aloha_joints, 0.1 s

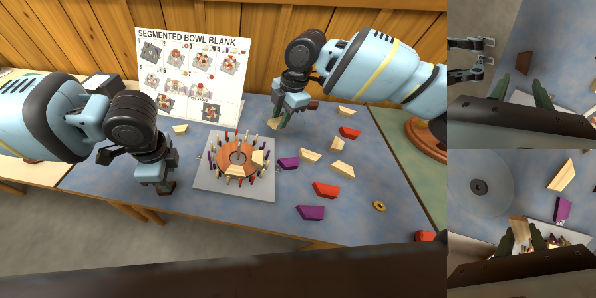R joints 120 36 -87 85 89 -93 -57, 583 -214 97, 0 0 -100, -96 -27 0, 33. L joints 127 37 -99 123 90 -83 -6, 412 128 71, 1 1 -100, 100 -2 1, 47. Torso joints 353. Base. Head -4 53. Camera 206 -5 456, 60 -4 -80, -7 -100 0
[2.211, 0.643, -1.734, 2.141, 1.577, -1.448, -0.104, 0.43, 2.095, 0.636, -1.517, 1.491, 1.554, -1.616, -0.990, 0.30, 0.353, 0.000, 0.000, 0.000, -0.070, 0.920]

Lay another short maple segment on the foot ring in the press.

[2.189, 0.706, -1.760, 2.172, 1.540, -1.430, -0.114, 0.43, 2.100, 0.538, -1.513, 1.529, 1.572, -1.621, -0.601, 0.00, 0.354, 0.000, 0.000, 0.000, -0.067, 0.919]
